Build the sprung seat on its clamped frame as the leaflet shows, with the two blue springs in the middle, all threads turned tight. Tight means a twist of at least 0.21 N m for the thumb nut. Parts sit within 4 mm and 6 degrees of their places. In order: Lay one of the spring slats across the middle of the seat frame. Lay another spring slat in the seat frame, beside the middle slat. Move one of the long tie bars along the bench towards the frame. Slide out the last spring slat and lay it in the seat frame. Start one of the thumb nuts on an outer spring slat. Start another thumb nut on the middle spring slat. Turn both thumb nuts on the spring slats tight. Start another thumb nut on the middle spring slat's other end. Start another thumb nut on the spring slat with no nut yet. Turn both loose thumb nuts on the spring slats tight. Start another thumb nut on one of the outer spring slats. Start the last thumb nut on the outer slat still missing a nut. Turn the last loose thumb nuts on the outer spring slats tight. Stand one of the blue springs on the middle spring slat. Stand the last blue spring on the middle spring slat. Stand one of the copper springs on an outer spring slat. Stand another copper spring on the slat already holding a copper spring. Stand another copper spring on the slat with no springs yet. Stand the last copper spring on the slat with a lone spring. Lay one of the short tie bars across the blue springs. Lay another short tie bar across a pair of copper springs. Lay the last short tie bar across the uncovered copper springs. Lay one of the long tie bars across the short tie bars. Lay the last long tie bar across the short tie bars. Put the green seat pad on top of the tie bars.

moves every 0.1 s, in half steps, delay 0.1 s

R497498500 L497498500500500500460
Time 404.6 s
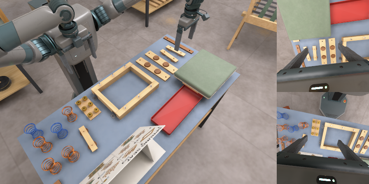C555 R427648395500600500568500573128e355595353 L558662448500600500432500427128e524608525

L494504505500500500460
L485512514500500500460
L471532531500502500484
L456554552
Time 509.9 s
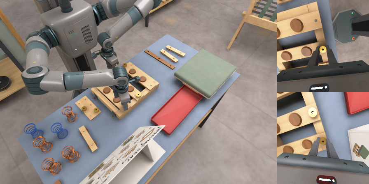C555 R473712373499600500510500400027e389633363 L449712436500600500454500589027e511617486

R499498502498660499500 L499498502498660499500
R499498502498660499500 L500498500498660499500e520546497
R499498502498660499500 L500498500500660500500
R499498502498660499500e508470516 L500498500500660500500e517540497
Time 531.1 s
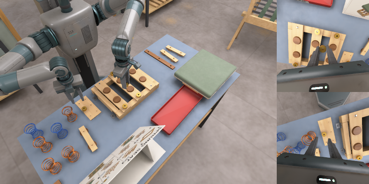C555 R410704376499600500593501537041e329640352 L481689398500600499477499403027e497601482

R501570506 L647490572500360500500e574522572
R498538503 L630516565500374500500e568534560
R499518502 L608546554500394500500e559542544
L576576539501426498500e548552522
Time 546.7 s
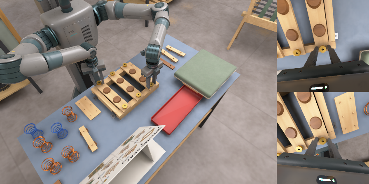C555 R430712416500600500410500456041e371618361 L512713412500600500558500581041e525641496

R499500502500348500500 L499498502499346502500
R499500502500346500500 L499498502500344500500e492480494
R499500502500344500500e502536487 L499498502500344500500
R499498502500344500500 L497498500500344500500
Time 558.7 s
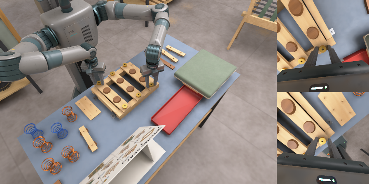C555 R429713417500600500401500512041e371615363 L512713412500600500593500537041e526643496

hold
hold
R499490502 L499490502
R499476502 L499476502
R499446502 L499448502
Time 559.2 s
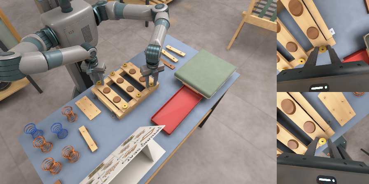C555 R430712416500600500401500512041e371614363 L512712412500600500593500537041e526643496

R497412500 L498416503e490456500
R487388491500498500500 L503390517498498499500e492442511
R468376473 L512378535498496499500e496436529
R440388446 L529392570500492500500e511448561
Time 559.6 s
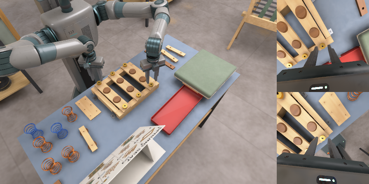C555 R428697415500600500401500512041e363608365 L513697414500600499593500537041e525634499

R416410418500496500500 L546418601500488500500e525464593
R394442396 L558452629502484501500e535484620
R381466384499494502537 L567480645502482501509e538500637
R374484380499494502500 L569504652502482501500
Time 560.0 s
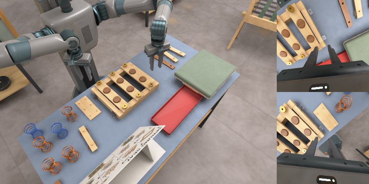C555 R414685400501600500400501510050e338611362 L521687431500600499590500544050e530630516

R373492379499494502500 L568520653502482501500
R371498377499494502500e341586503 L568532653502482501500
R372498376499494502500 L568538653502482501500
R372498376498494503500 L569542652500482500500e506540644
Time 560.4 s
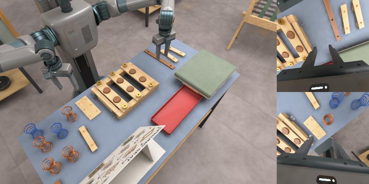C555 R394684381501600501400501506078e311624362 L532691455500600499585500553050e534635540

R372500376 L568548650500482500500e499542641
R372502376498496503500 L567558645501484498500e492544634
R372506376498496503500 L563570640502484501500
R372516376496494502500 L554586621502486501500
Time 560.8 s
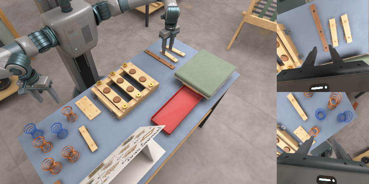C555 R374684361501600501400501503078e292638366 L543700479500600499580500561050e533642563

R374530377496494502500 L542596596502488501500
R386548391 L529592567
R404568408498496503500 L517574539501496498500
R431574434 L508548520
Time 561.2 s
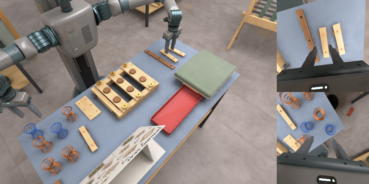C555 R356690343501600501400501501078e281651371 L549715491499600500576501565050e531650575

R457568460
R478548479
hold
hold
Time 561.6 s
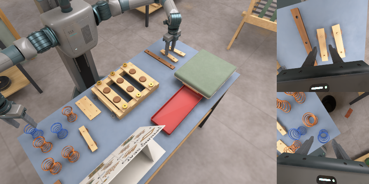C555 R351699338500600500400500500078e278655373 L549718492500600500576500565050e531652575

L499500502
hold
hold
R499490502500492500500
R498482503500482500500
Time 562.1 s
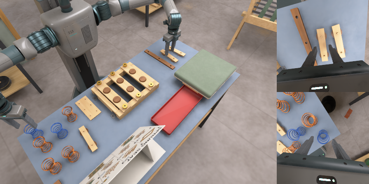C555 R351699338499600500400499499078e278656373 L549718492500600500576500565050e531652575

R498474503501468498500
R496478502501460498500
R496502502500464500500
R498534503500472500500
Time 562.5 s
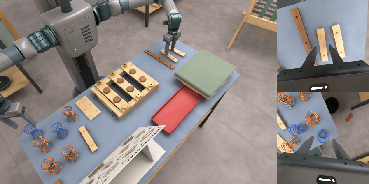C555 R351696338500600500402500481078e278655373 L549718492500600500576500565050e531652575

R498568503
R499590502
R499604502
R499608502
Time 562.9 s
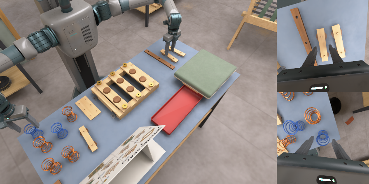C555 R351709338500600500403500474078e276658374 L549718492500600500576500565050e531652575

R498600503
R498588503
R498564503
R499544502
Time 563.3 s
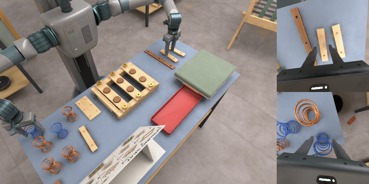C555 R350724338500600501403500474078e275661376 L549718492500600500576500565050e531652575

R499524502
R499510502500500500469
R499502502
hold
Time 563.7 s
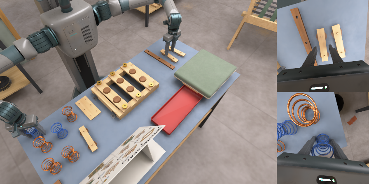C555 R350727338500600501403500474059e274661376 L549718492500600500576500565050e531652575

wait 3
R499496502
R500486503
R502470504
R510442510
R522416518498496499500
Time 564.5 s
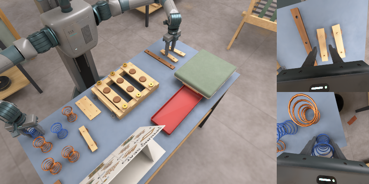C555 R351725338500600501403500474059e275661375 L549718492500600500576500565050e531652575

R547398538500494500500e532460476 Le501500496
R572392558500490500500e549444466
R598400576500486500500e567424454 Le498494499
R611416588502484501500
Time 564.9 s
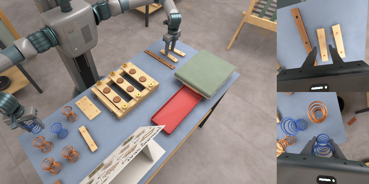C555 R359710344500600500404500471059e281654371 L549718492500600500576500565050e531652575

R622432598502484501500
R627446601502482501500
R633458606501482498500e620406455
R635466607501482498500e631408460
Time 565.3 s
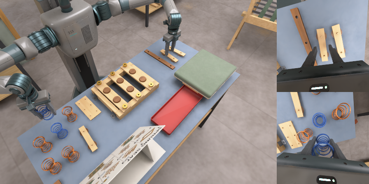C555 R378699358499600499407499462059e297639363 L549718492500600500576500565050e531651575

R637472608501482498500e642410465
R637476608501482498500e653414473
R637478608504480498500e659420482
R637480608504480498500e665426491
